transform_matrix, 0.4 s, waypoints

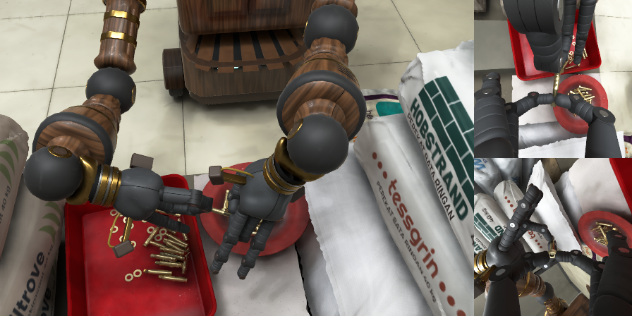R 689 -132 367, 4 88 -47, -42 -41 -81, 7, tips 0 -14 129, 23 88 140, 0 11 130, -23 89 140. L 693 -95 342, -14 -47 -87, -99 11 10, 0, tips 0 11 128, 23 -88 141, 0 -6 129, -23 -88 141. Camera 1101 -125 992, -63 6 -77, 11 99 -1
right matrix: 0.906 -0.421 0.042 0.689 -0.231 -0.411 0.882 -0.132 -0.354 -0.809 -0.470 0.367; gripper: 0.007; thumb: 0.000 -0.014 0.129; index: 0.023 0.088 0.140; middle: 0.000 0.011 0.130; ring: -0.023 0.089 0.140
left matrix: -0.051 -0.989 -0.138 0.693 -0.875 0.111 -0.472 -0.095 0.482 0.097 -0.871 0.342; gripper: 0.000; thumb: 0.000 0.011 0.128; index: 0.023 -0.088 0.141; middle: 0.000 -0.006 0.129; ring: -0.023 -0.088 0.141

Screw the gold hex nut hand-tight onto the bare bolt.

right matrix: 0.299 -0.953 0.041 0.688 -0.462 -0.107 0.881 -0.132 -0.835 -0.282 -0.472 0.368; gripper: 0.000; thumb: 0.000 -0.010 0.126; index: 0.023 0.080 0.145; middle: 0.000 0.003 0.126; ring: -0.023 0.085 0.142
left matrix: -0.050 -0.989 -0.138 0.693 -0.875 0.110 -0.472 -0.095 0.482 0.097 -0.871 0.342; thumb: 0.000 0.000 0.120; index: 0.023 -0.087 0.141; middle: 0.000 0.013 0.115; ring: -0.023 -0.087 0.141
